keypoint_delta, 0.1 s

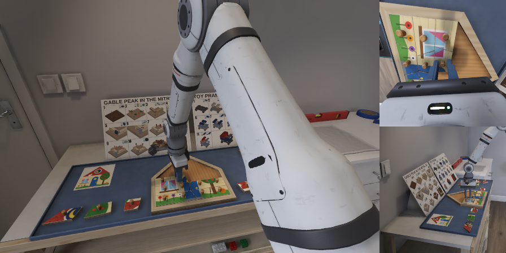R -50 506 536, 1 100 0, -36 0 93, 21. Camera 548, 0 47 89, 100 1 0

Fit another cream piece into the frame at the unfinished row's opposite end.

R500494500503501492497500509
